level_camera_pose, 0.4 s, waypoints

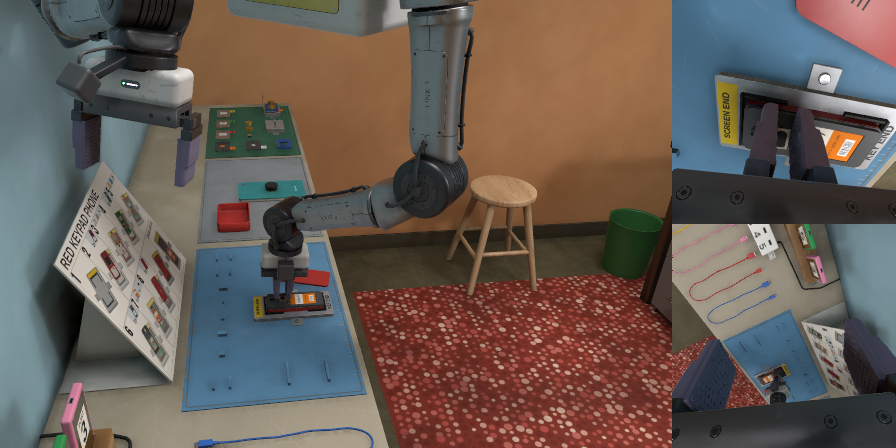R -207 254 599, -14 98 -14, -99 -13 9, 94. L -98 735 1065, -8 100 3, 99 7 14, 14. Base. Camera 771, 1 48 88, 100 -2 0
R448564400486598486401487509094 L475684516492600503599507514014 B500500500

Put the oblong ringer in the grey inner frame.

L476684516492600502599507514029
